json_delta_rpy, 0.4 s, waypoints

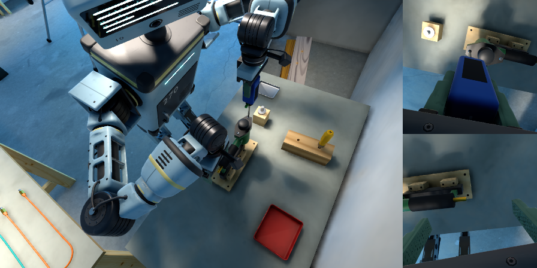R 407 -192 1035, 1 1 -100, 10 -99 -1, 110. L 390 61 1141, -2 0 -100, 1 -100 0, 42. Base. Camera 594 -385 1673, -40 35 -85, 82 56 -15

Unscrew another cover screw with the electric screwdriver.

{"right": {"position": {"x": 0.6, "y": 0.0, "z": -0.1}}, "left": {"position": {"x": 0.2, "y": -0.7, "z": -3.7}, "rotation": {"roll": 0.0, "pitch": -0.1, "yaw": 0.0}, "grip": 0.29}}
